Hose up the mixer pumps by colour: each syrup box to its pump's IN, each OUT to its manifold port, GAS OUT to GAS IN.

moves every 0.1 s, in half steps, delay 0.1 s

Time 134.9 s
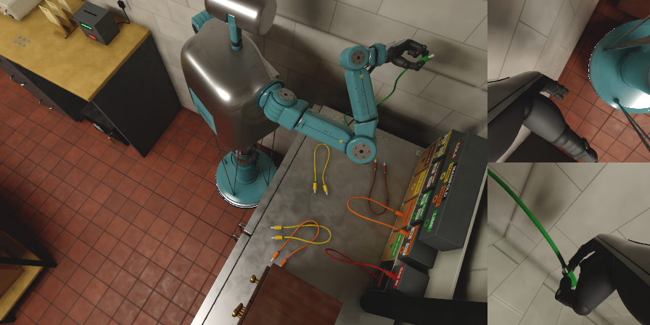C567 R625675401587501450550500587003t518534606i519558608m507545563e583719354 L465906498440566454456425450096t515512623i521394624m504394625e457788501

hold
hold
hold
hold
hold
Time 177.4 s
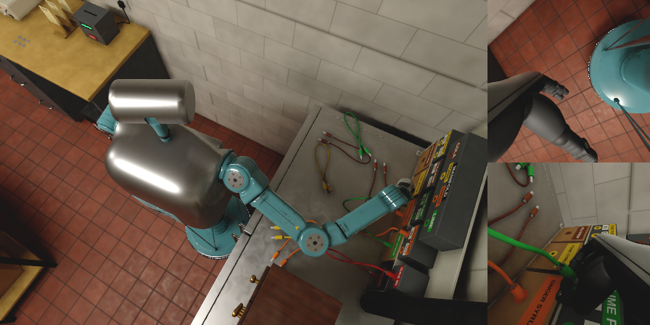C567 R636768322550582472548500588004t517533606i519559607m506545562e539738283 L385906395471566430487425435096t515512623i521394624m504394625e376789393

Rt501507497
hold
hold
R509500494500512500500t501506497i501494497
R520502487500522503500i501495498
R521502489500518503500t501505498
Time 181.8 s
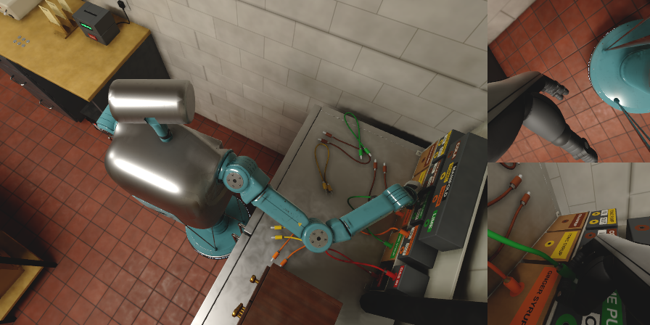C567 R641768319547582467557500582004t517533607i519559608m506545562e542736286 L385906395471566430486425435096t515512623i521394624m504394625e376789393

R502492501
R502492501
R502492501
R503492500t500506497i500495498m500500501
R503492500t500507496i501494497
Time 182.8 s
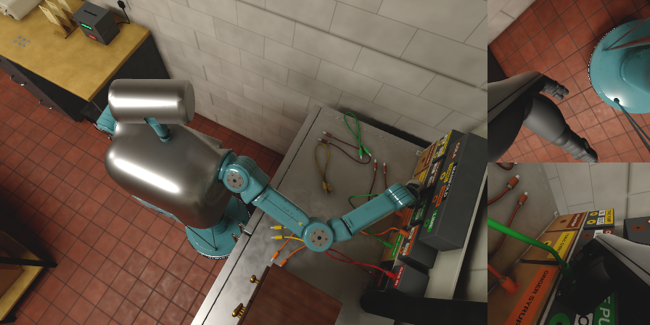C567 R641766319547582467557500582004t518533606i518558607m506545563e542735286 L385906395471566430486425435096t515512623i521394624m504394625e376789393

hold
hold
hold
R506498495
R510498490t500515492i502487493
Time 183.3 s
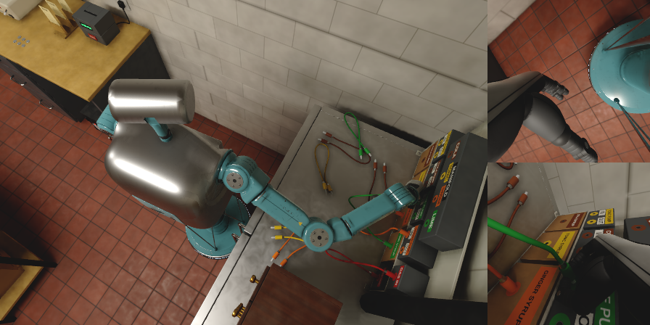C567 R642766319547582467557500582004t518533606i518558607m506545563e542735286 L385906395471566430486425435096t515512623i521394624m504394625e376789393

R511498488t501521488i504483489
R513498490i501483489e504486501
R512500494t502521488e503492502
Ri502482489e503494502
R507500490
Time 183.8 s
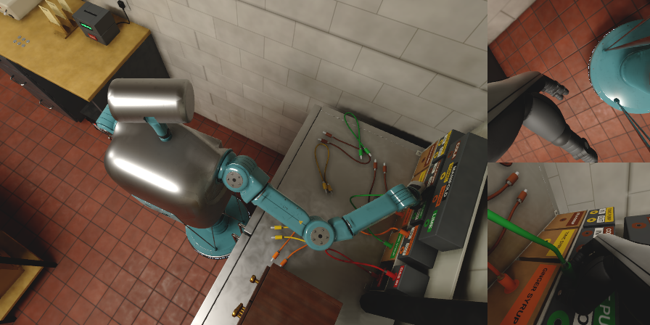C567 R643766318547582467557500582002t518534606i519558607m506545563e543734287 L385906396471566430486425435096t515512623i521394624m504394625e377788394

R507500490500502500500
hold
hold
hold
R502500497t502519489
R499500502500500500500t501514492i502486492
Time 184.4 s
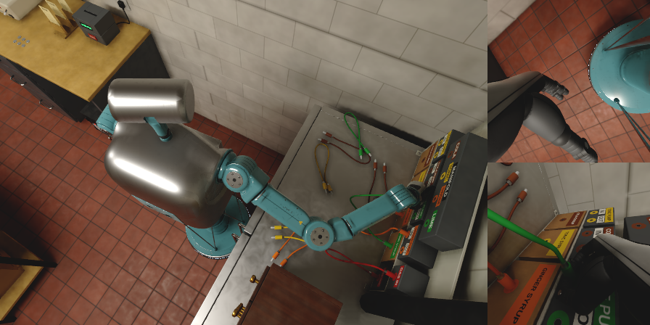C567 R643766318548582467557500582002t518534606i519558607m506545563e543734286 L385906395471566430486425435096t515512623i521394624m504394625e377788394

Rt500505498i501495498
Rt500499500i499500500
Rt500499500i498501500
R500500500t500498500i499501499
Rt500498500i499501499
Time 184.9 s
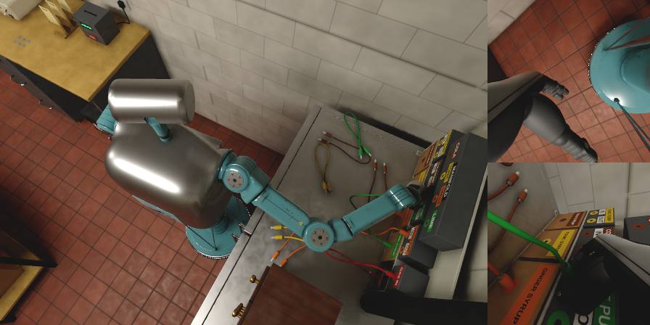C567 R643766318548582467557500582006t518532607i519560608m506545563e543734286 L385906395471566430486425435096t515512623i521394624m504394625e377788394

Rt500496499i499505499m500499501
Rt500495500i499505500m500500502
Rt500497500m500499505
Rt500500501m500498508
R496500502t500501500m500499508
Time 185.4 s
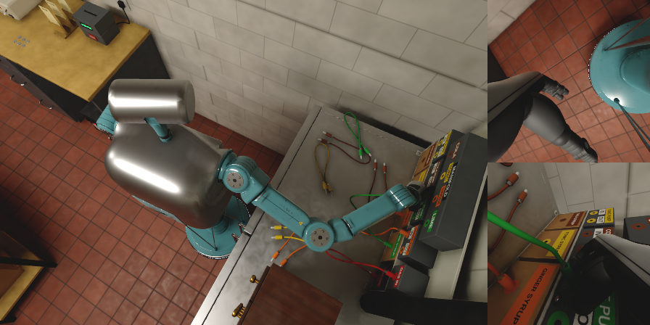C567 R643766318548582467557500582012t518528607i517565608m506543568e543734286 L385906395471566430486425435096t515512623i521394624m504394625e377788394

R476500515502502501500t500501500m500500507
R461500525
R470500520i500499500
R488500506m500501500
hold
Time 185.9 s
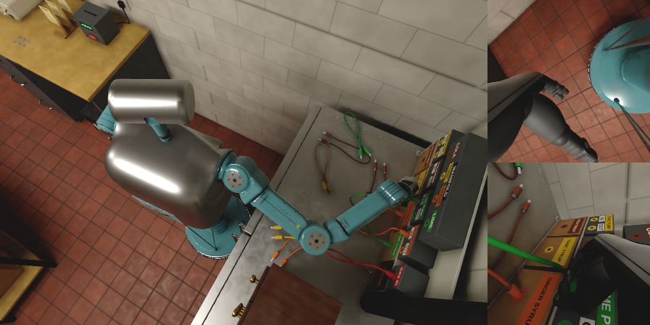C567 R637766322547582467557500582011t518528607i517565608m506543575e540736284 L385906395471566430486425435096t515512623i521394624m504394625e377788394

Rt500503500i500497500
R500500500t500505500i501495500
hold
Ri501495500
Rt500501500i500495500
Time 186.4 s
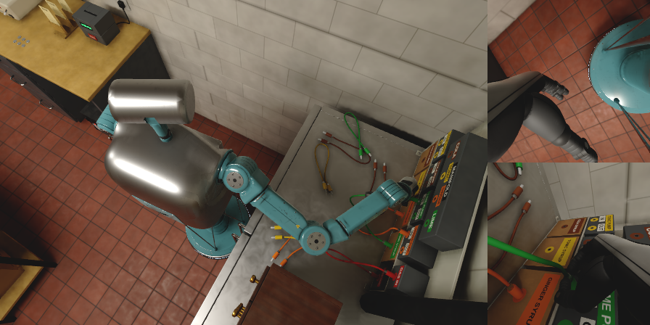C567 R637766322547582467557500582005t518533607i518560608m506544574e540736284 L385906395471566430486425435096t515512623i521394624m504394625e377788394

Rt500497500i500495500
Ri500497500
Rt501504497i501496497m500500499
Rt501510496i502493495m500500497
Rt500507497i501495496
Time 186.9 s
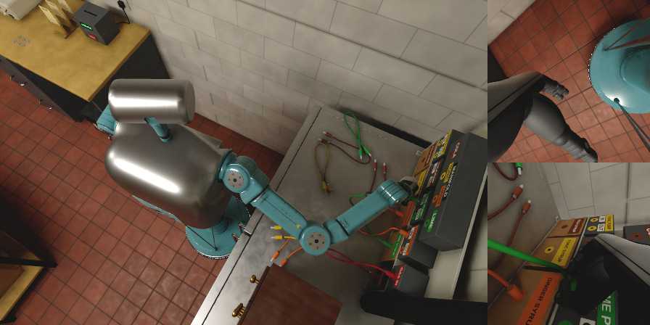C567 R637766322547582467557500582003t518533606i519557608m506544573e540736284 L385906395471566430486425435096t515512623i521394624m504394625e377788394

Rt500506498i501494497m500500497
R502500497t500506498m500500497
R506498495i501493497m500500497
R512498491t500507497i501492496m500500497
R515500486t500508497i501490495m500500497
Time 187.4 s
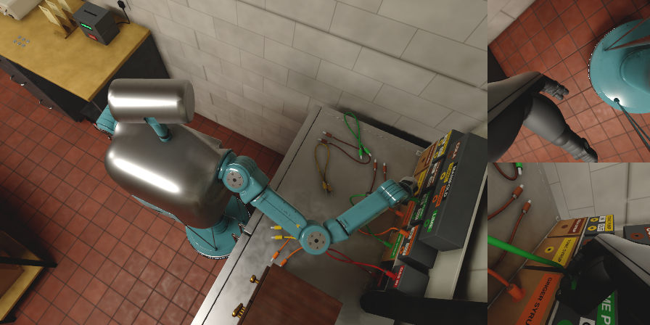C567 R637766322547582467557500582002t519534605i519558609m506544568e540736284 L385906395471566430486425435096t515512623i521394624m504394625e377788394

R516500485t499510496i502489494m500500497
R519500484t499511495i503487492m500500497
R519502484t499512495i503486491m500500497
R518502483t498513494i503484490
R512506484t498512495m500501498
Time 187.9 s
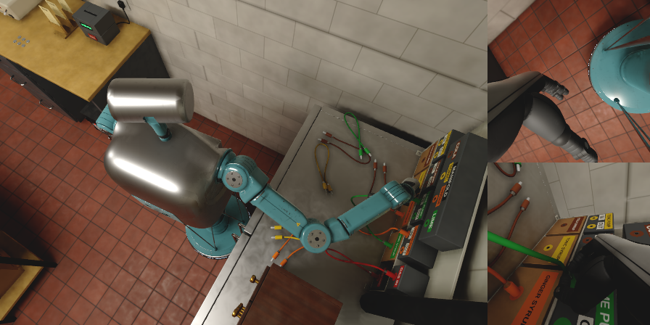C567 R639766321547582468557500582001t522536604i519558609m506544564e541736285 L385906395471566430486425435096t515512623i521394624m504394625e377788394

R511508486
hold
hold
R505504494
R499502502t498511496
R499500502t498507498i501489493m500499503
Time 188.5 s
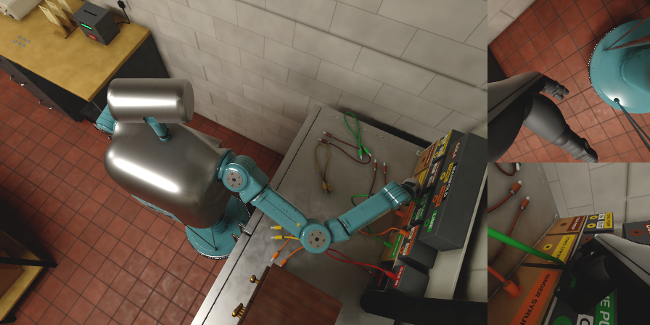C567 R639766321547582467557500582000t521536604i520558609m506545563e541736285 L385906395471566430486425435096t515512623i521394624m504394625e377788394

R500498500500500500500t498498503i499500497m500498507
Rt498491504i498508499m500499506
Rt498490504i498509499m500499508
Rt499491502i498509500m500500506
Rt500497499i499504500
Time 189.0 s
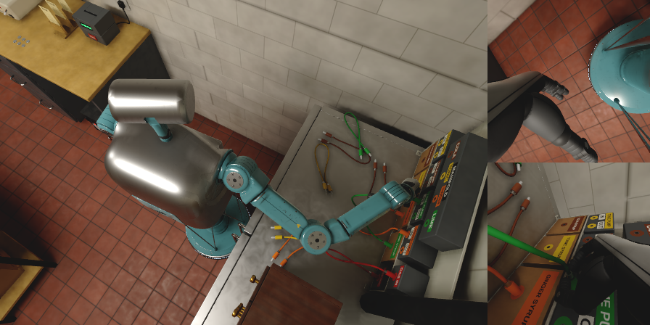C567 R638766321547582467557500582008t518530607i518563608m506543570e541736285 L385906395471566430486425435096t515512623i521394624m504394625e377788394

Rt500500499i499500500
R499496502i500499500
R490482507
R482470511
R486478509
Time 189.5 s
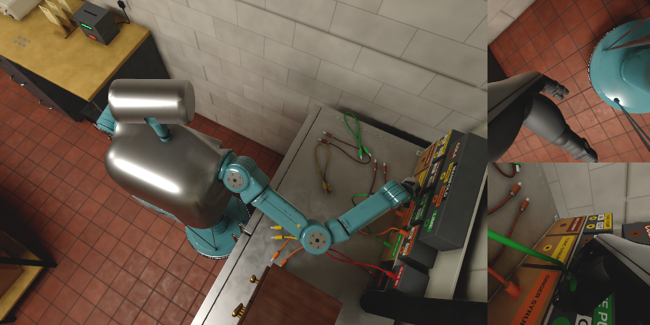C567 R637763322547582467557500582012t517528607i517567608m506543574e540736284 L385906395471566430486425435096t515512623i521394624m504394625e377788394

hold
R500500500
hold
hold
Re501510506
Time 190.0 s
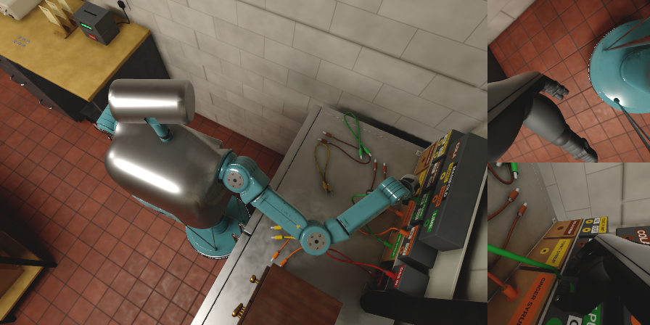C567 R636762323547582467557500582012t517528607i517567608m506543574e540736284 L385906395471566430486425435096t515512623i521394624m504394625e377788394

Re501528516
Re501540526
Re501542528 Le502500501
Re501540531
Re503538535
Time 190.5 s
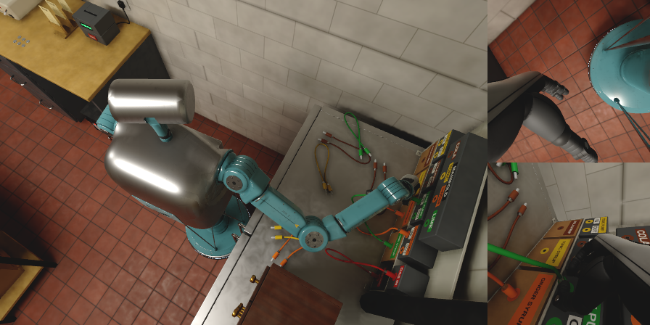C567 R636762323547582468557500582012t517528607i517567608m506543574e540745290 L385906395471566430486425435096t515512623i521394624m504394625e377788394

Re503538540
R501500498e503534542
Re503532542
Re503530545
Re505526549
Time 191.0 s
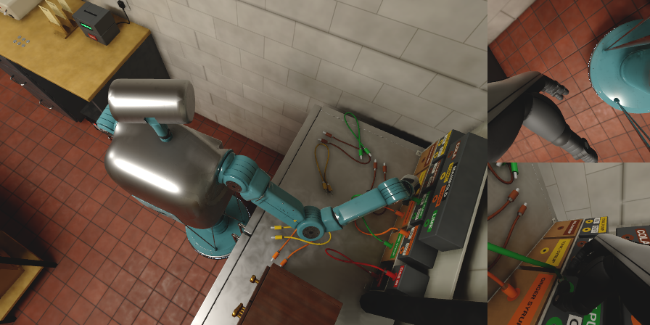C567 R636762323547582468557500582012t517528607i517567608m506543574e541754302 L385906395471566430486425435096t515512623i521394624m504394625e376788394

Re504518541
hold
R500500500
hold
hold
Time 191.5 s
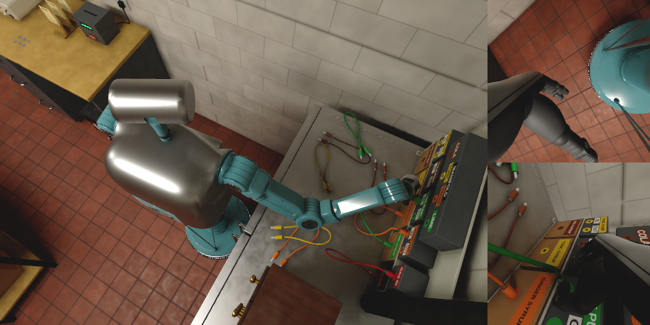C567 R636762323547582468557500582012t517528607i517567608m506543574e542757307 L385906395471566430486425435096t515512623i521394624m504394625e377788394

hold
R486484522500512500500t499494500i499506500
R472472544500524500500t498488501i499511500
R466482565500530500500t497484507i498515507
R466502577502534501500t498484513i499514514
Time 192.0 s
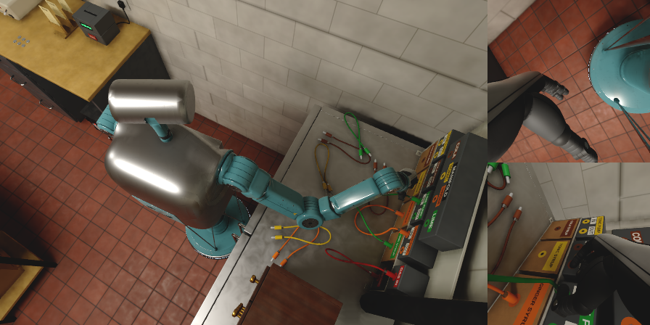C567 R631758331542582461568500573028t516517609i516577610m506543574e542758310 L385906395471566430486425435096t515512623i521394624m504394625e377788394

R469520584502536501500t499489513
R470530590500538500500t499494508i500506507
R472540594500538500500t498498503
R474544593502536501500t499500500
R474552591502534501500t501499500
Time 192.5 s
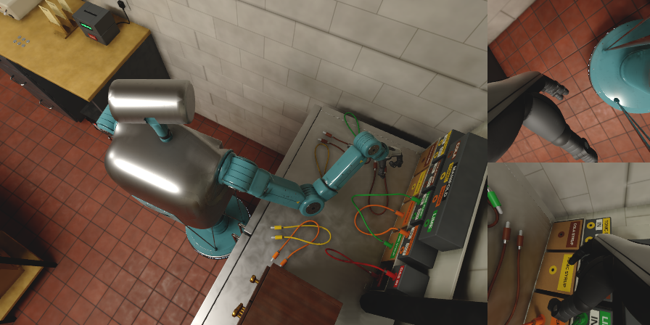C567 R623766354526582449589500546045t513506622i515589623m506543574e543761325 L385906395471566430486425435096t515512623i521394624m504394625e377788394

R476556587502534501500
R478558586500536500500t501499500
R479560584501536498500t499500500
R481564578501536498500
R485564569502534501500
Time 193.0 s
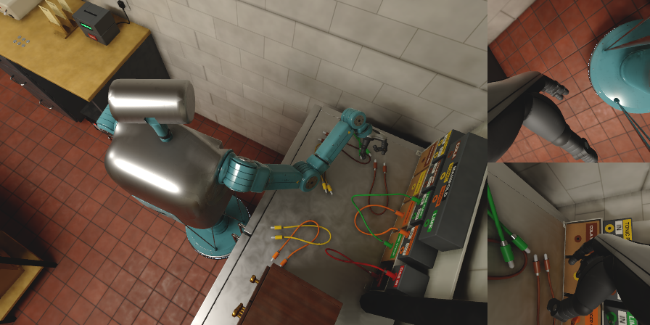C567 R616782376508583444599500514046t514505622i515589623m506543574e540760349 L385906395471566430486425435096t515512623i521394624m504394625e377788394

R489562554502532501500
R492556537500528500500
R496536519501516498500
hold
hold
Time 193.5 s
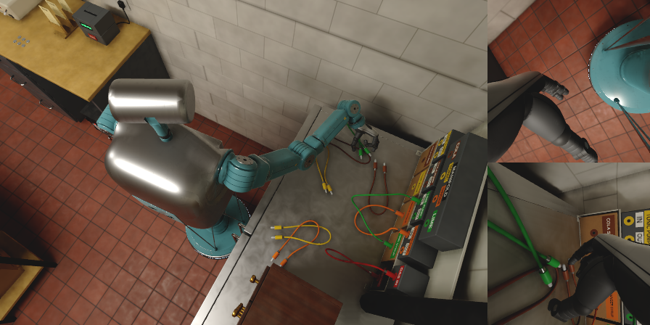C567 R614793385497583444600500494046t514506622i515589623m506543574e539754363 L385906395471566430486425435096t515512623i521394624m504394625e377788394

hold
hold
hold
R489500494503516500500
R479502492507530500500
R476510499510536500500
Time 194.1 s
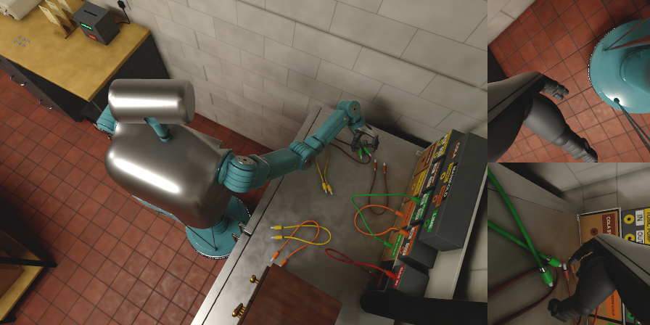C567 R613793384493584446599500487046t514506622i515589623m506543574e539754363 L385906395471566430486425435096t515512623i521394624m504394625e377788394

R481520508508534499500
R487530508506522499500
R493532502
R497528500
R497522500500500500500t502501498i500498496
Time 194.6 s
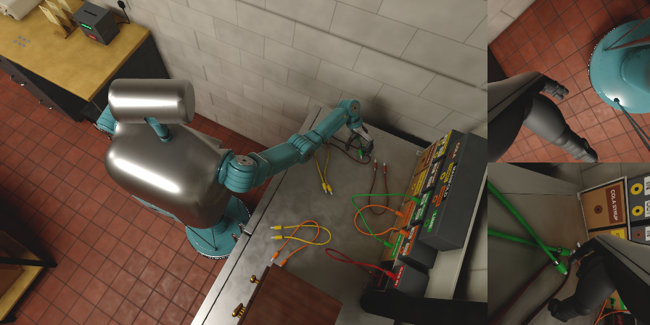C567 R609800385483587453595501468046t514506622i515589623m506543574e538751368 L385906395471566430486425435096t515512623i521394624m504394625e377788394

R490514503t502503500i500497500
R484510505t501509500i500490499m500500498
R481508506t502516498i501484498m500500497
R476510505t503515497i502484496m500500497
R478512503t504514497i502487496m500500497
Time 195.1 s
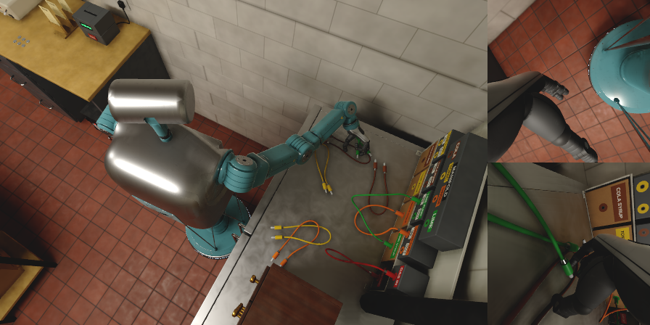C567 R605802387483587453595501468027t513517620i516575620m506543572e536754367 L385906395471566430486425435096t515512623i521394624m504394625e377788394

R483512502t503508499i500495499m500500497
R493514500t502487497i498512494m500500504
R501516496t504495490i500502490
R506516495t503493487i500505491m500500504
R507510498t503496490i500499495
